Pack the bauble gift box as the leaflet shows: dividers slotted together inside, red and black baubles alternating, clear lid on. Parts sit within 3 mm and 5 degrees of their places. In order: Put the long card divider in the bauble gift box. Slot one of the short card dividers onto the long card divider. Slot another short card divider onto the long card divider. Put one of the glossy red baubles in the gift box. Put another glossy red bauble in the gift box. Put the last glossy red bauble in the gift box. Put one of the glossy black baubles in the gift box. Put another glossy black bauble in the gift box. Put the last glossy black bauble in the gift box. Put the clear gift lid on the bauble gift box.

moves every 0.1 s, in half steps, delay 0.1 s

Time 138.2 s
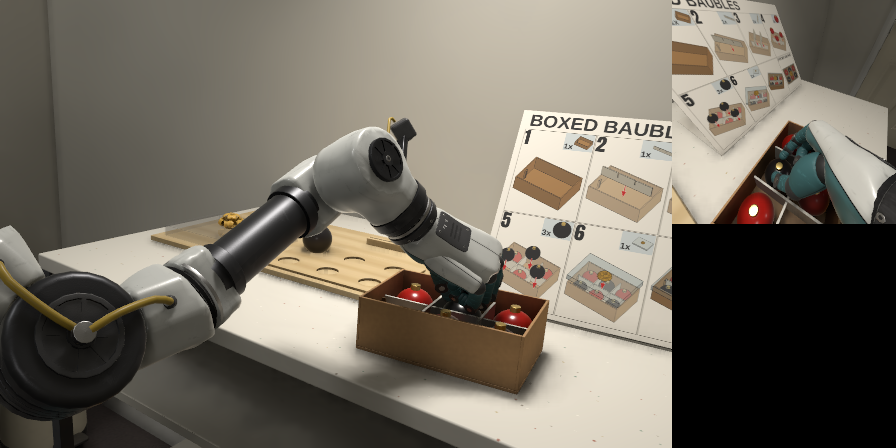C515 R542563424516584552595500470009t515530624i515564625m507544571r490541564l479539558e452552356

R495456502m499500502r500499501
R490442509m499500502
R478434526r500499501
R461434550500496500500m500500502
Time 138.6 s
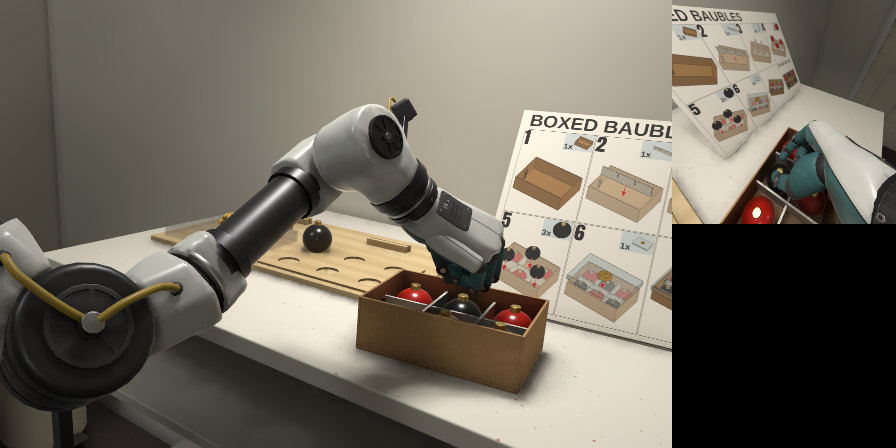C515 R541554425516584552595500470009t515530624i515564625m506544573r490540565l479539559e454549360

R448446571500494500500
R439460585500494500500
R436472588500494500500
R436478588500494500500
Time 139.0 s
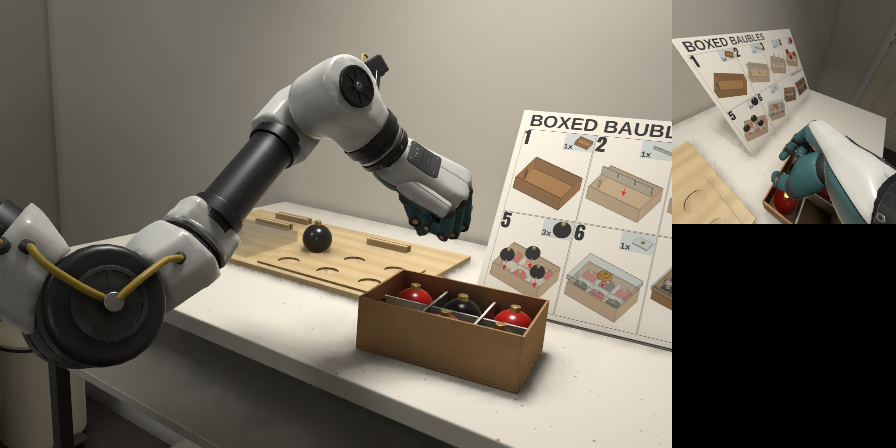C515 R531545440514584553596500474008t515530624i515564625m506544574r490540566l479539559e449551378

R436482586500492500500
R436486588500492500500
R436488588500494500500
R436492588501494498500
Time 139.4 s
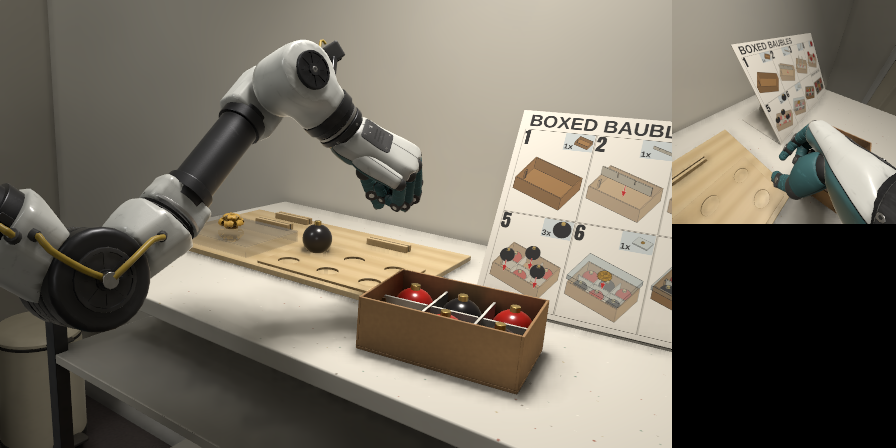C515 R518542458511584553598500478008t515530624i515564625m506544575r490540566l479539559e438550396

R435496590501492498500
R435500590500492500500
R436504588500494500500
R438512586500494500500
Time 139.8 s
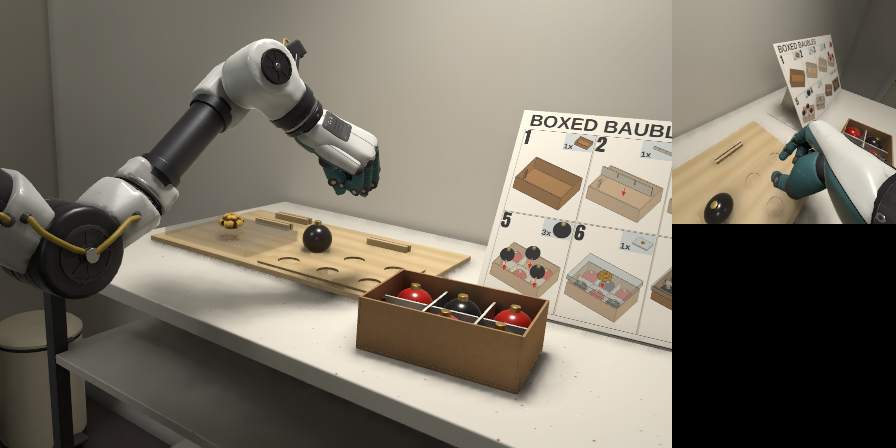C515 R505542477509584553599500483008t515530624i515564625m506544575r490540566l479539559e427546409

R448524577
R461536563500496500500
R477538541
R490532524
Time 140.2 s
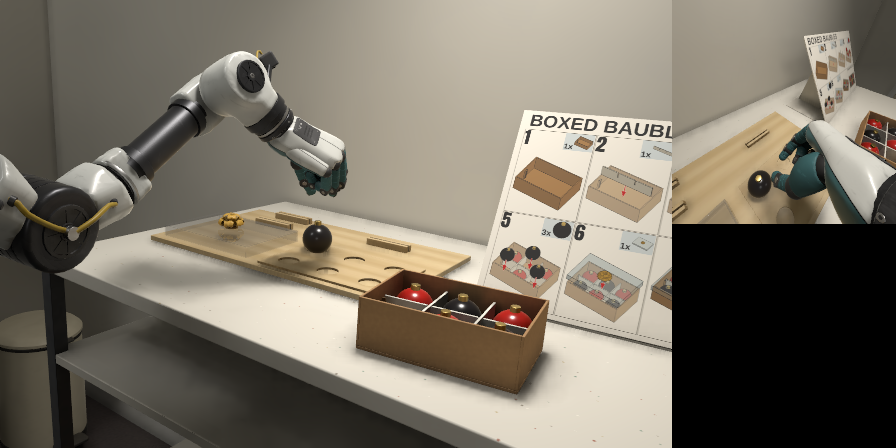C515 R496549491508584553599500486008t515530624i515564625m506544575r490540566l479539559e420544415

R494522511
hold
hold
hold
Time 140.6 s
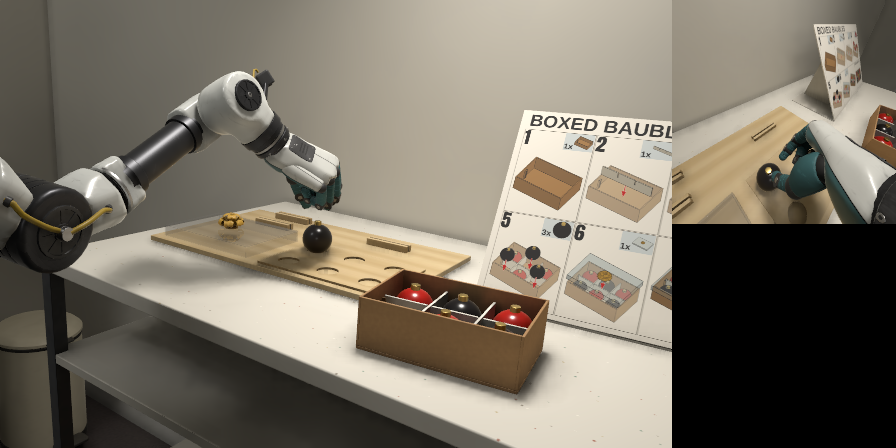C515 R495553494507584553599500486008t515530624i515564625m506544575r490540566l479539559e419545415

R498496499
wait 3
R497510508t500497500i500503500
R499522515
R500530519t500497500
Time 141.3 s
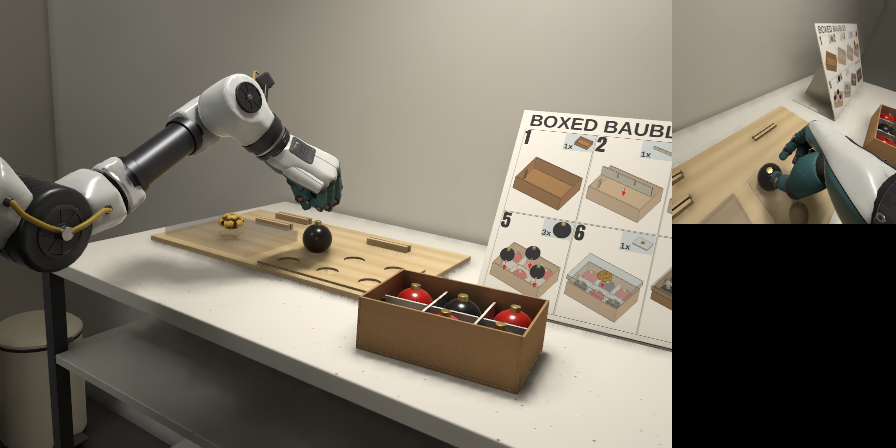C515 R496556495507584553599500486011t515528624i516565625m506544575r490540566l479539559e419544415

R500526519
R499522516
R499514510
R499506504
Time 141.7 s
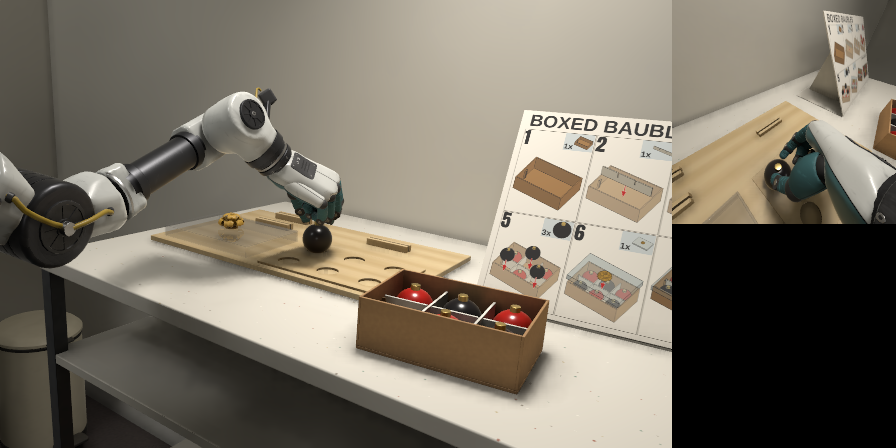C515 R496561499507584553599500486013t515527624i516566625m506544575r490540566l479539559e419543416

hold
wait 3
Rt500506500i500495500
hold
Rt500506500i500495500
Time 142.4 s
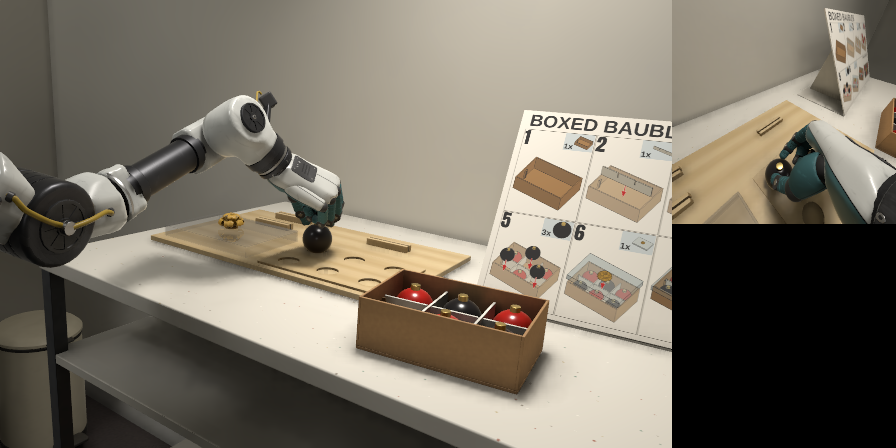C515 R496561499507584554599500486010t515529625i516564626m506544575r490540566l479539559e419543416

Rt500505500i500495500
Rt500504500i500495500
Rt500504500i501495500
Rt500499500i501494500
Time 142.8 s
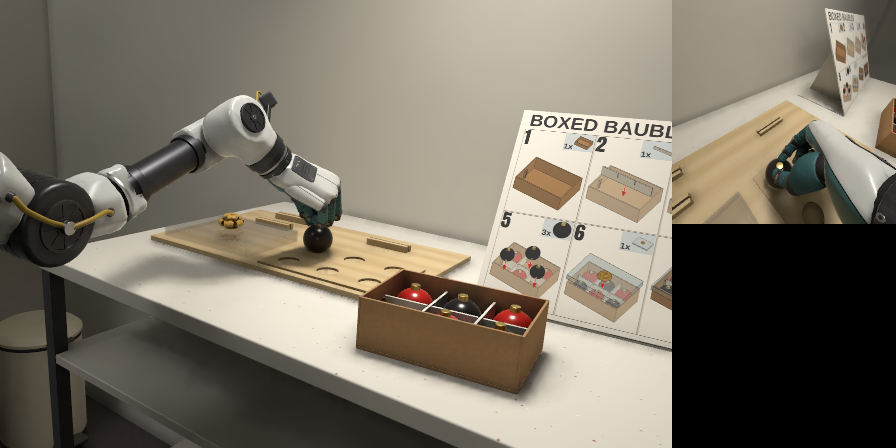C515 R496561499507584554599500486002t515534625i516559626m506544575r490540566l479539559e419543416

Rt500503499i501496499
Rt501508497i501493497m500500498r500500499l500500499
Rt501512497i501493497m500500497r500500497l501500497
Rt500509498i500494498
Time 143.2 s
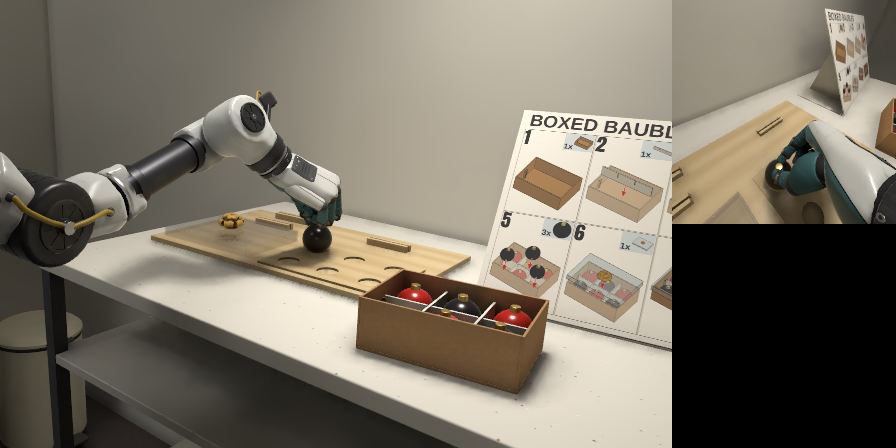C515 R496561499507584554599500486001t515534625i516557626m506544574r490540565l478539559e419543416

Rt500508498m500500497r500500497
Ri501493498m500500497r500500497l500500498
Rt500506498m500500497l500500498
Rt500507498m500500497r500500497l500501498
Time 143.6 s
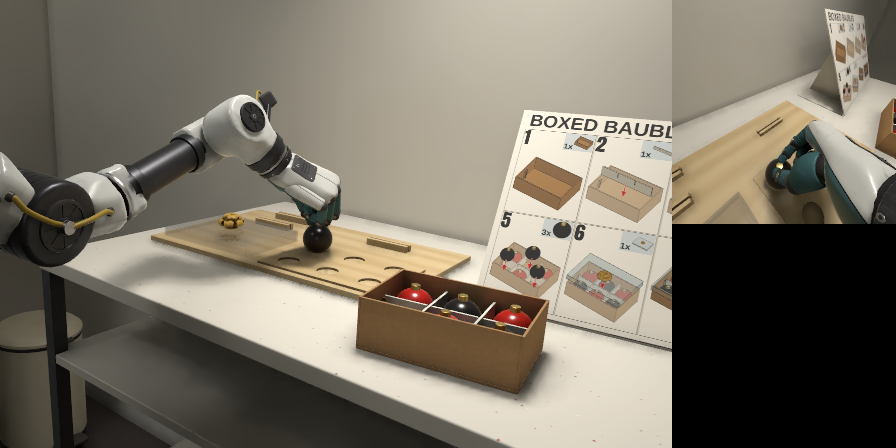C515 R496561499507584554599500486001t515535625i516558626m506544570r490540561l479539555e419543416

Rt501508497i501492497m500500497r500501498l500501498
Rt501510497i501491497m500500497r500501498
Rt501511497i501490497m500500497r499501498l500501498
Rm500500497
Rt501510497m500500497r500501498l500501498
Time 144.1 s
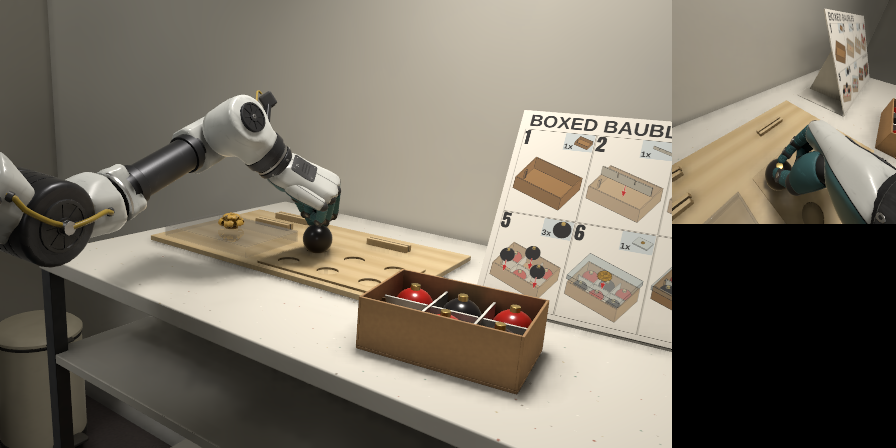C515 R496561499508584554599500486000t515535625i516557626m506545565r490541558l478541552e419543416

hold
hold
R497482501m500501499r499501499l500501499
R496464499
R498434495t501509497i501492497
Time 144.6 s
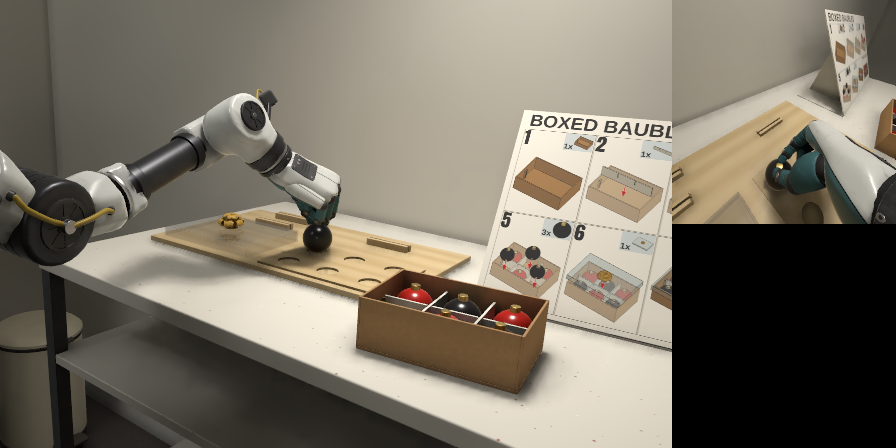C515 R496558499507584553599500486001t515536625i516557626m506545563r490542556l478542551e419542416

R501416485t501506498i501494498m500499501r500500501l501499501
R508408465502498501500t501505498i501495498m500499503r500500502l501499502
R517414440t501505499m500499504r500499503l501499503
R526434414500496500500
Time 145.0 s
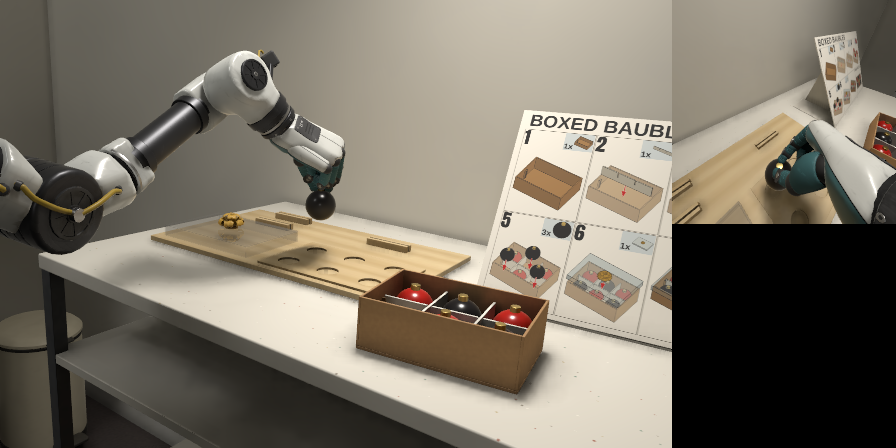C515 R498542492507584554599500487001t515535624i516558626m506544565r490542558l479541552e423540416

R531458399t501507498i501494498
R531476392498496499500t501508498i501493498
R531482392500496500500t501509497i501492497m500500499r500501499l500500499
R531488392500496500500t501507498i501493498m500500498
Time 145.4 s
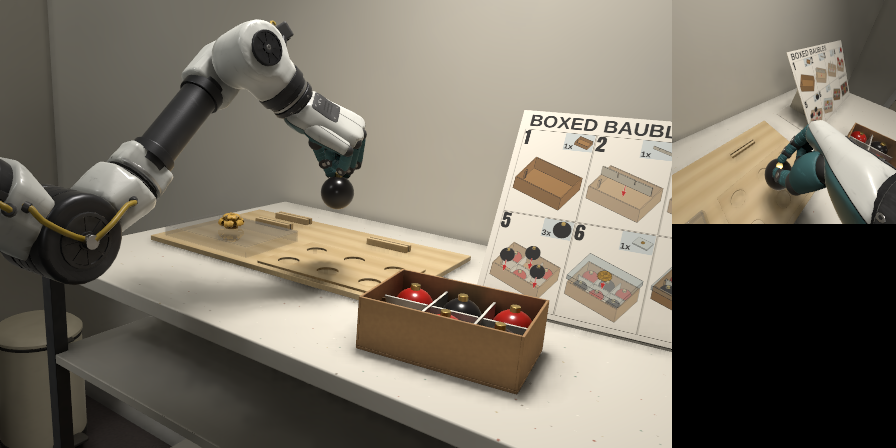C515 R505536471506584554599500490001t516535624i516558626m506544567r490542559l479541553e432547404

R533492388500496500500
R533494388t500505499i501495499m500499500l500500501
R535498387500496500500m500500502r500499501
R534502389
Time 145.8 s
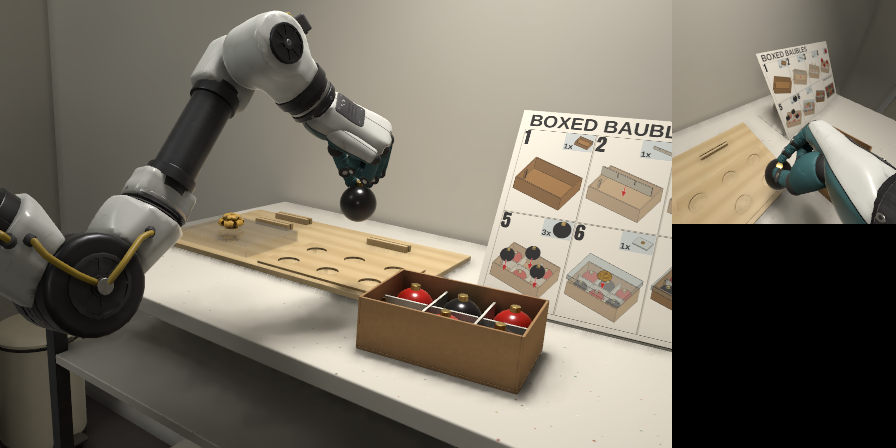C515 R512535448505584555600500492001t515535625i516558626m506544566r490542559l478541553e445552382

R531504392498496499500m500500502r500499502l501499501
R527506405
R522508419
R519512428500498500500
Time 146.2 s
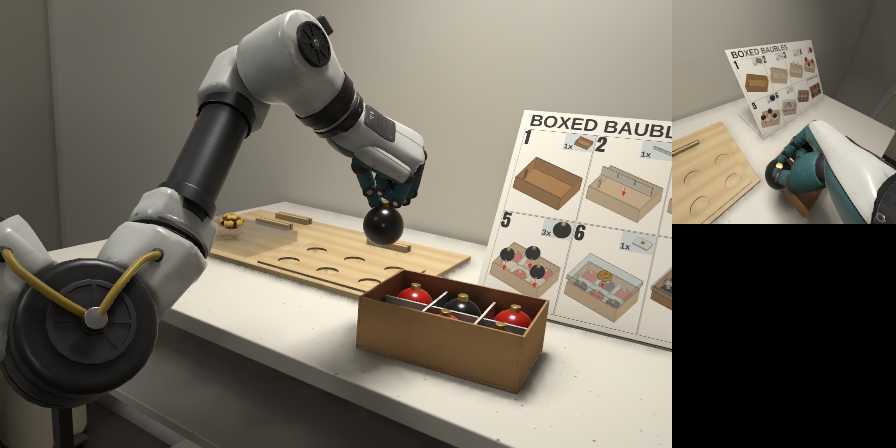C515 R518538428504584554600499494001t515535625i516558626m506544568r490541560l479540554e457547348

R515518438
R513524451499498502500t501507498i501493498m500500499r500500499
R505524472t501508497i501492497r500501499l500501499
R501520490t501507498m500500498r500501498
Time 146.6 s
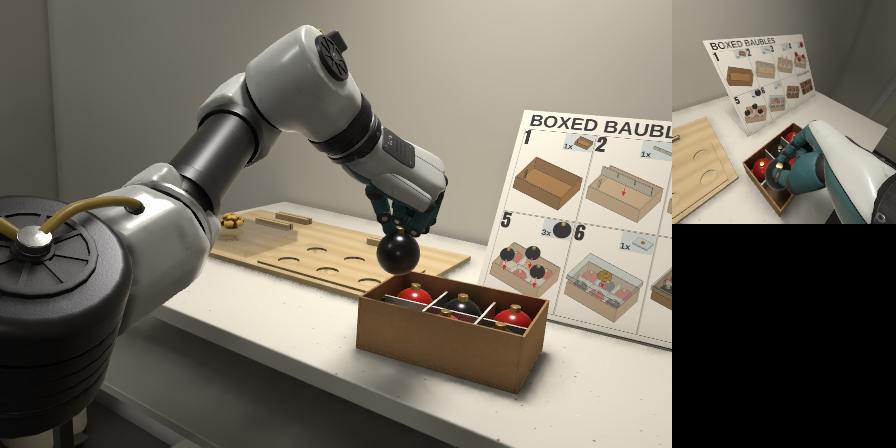C515 R521543418503584554600500495000t515536625i516558626m506544567r490541560l479540554e461529323

R500512500t501505498i500495498m500500499r500501499
R499502502t501505499
Rm500500501r500500501l501499501
hold
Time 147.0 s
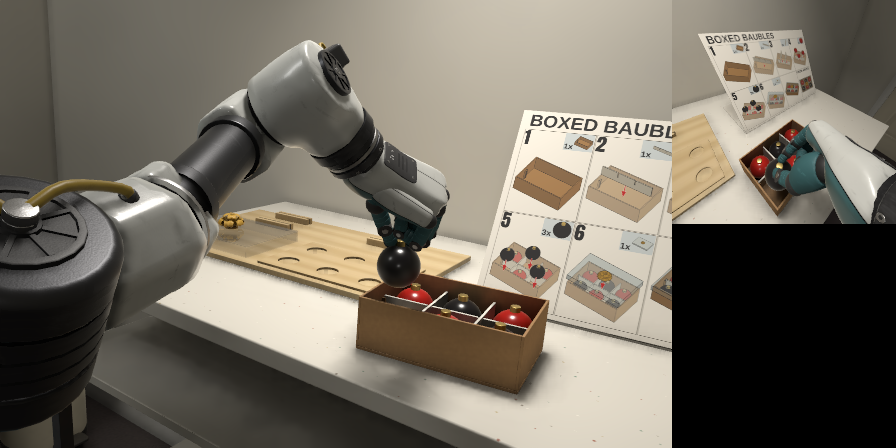C515 R521545418503584554600500495001t515535625i516558626m507544566r490542559l478541554e461528322

hold
hold
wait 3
R499496504
hold
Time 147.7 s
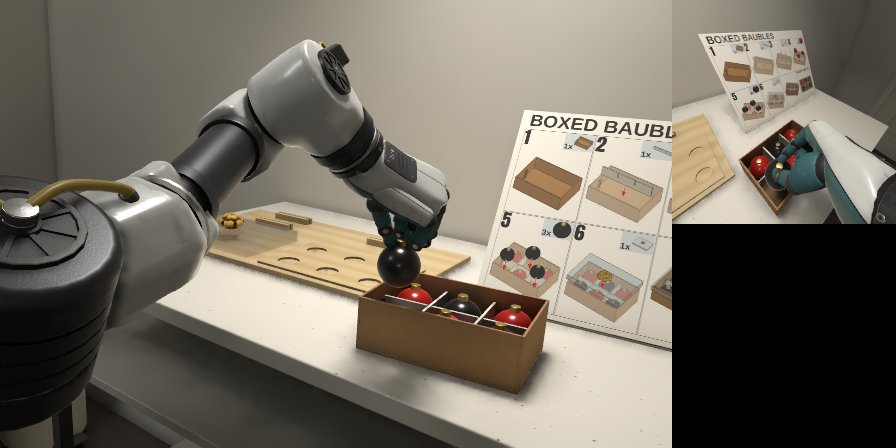C515 R521545418503584554600500495001t516535625i516558626m507544567r490542560l479540554e461529322

R497498503
hold
hold
hold
R497504501
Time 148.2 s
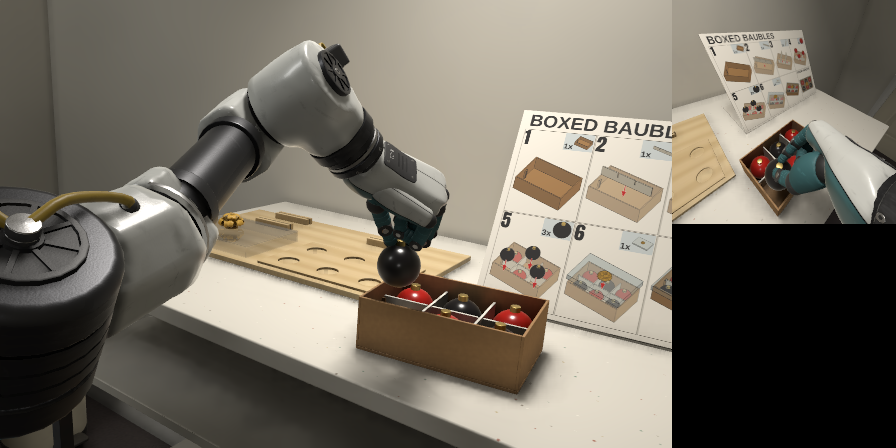C515 R521545418503584554600500495001t516535625i516558626m507544567r490542560l479540554e461530323

R497512503
R497520503
R497524501
R496534501
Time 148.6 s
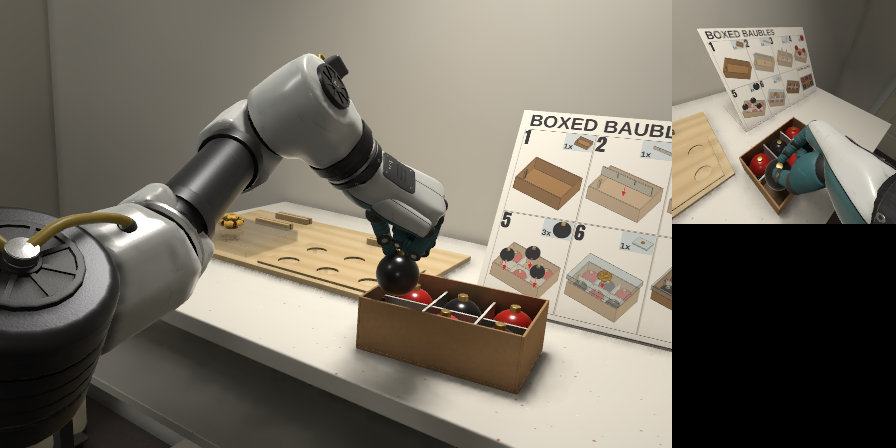C515 R521549418503584554600500495001t516535625i516558626m507544567r490542560l479540554e459534324

R496542501
R497544501
R498540499
R498528499
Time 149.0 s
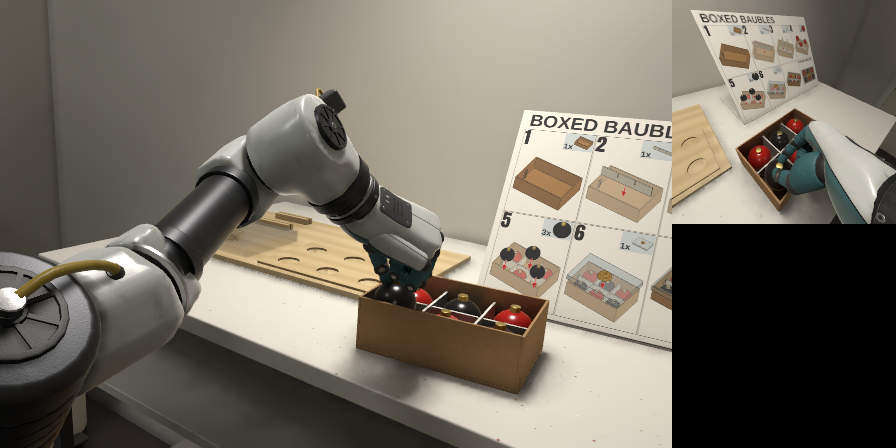C515 R521558418503584554600500495001t516535625i516558626m507544567r490542560l479540554e455541325

R498518499
hold
R497500501
hold
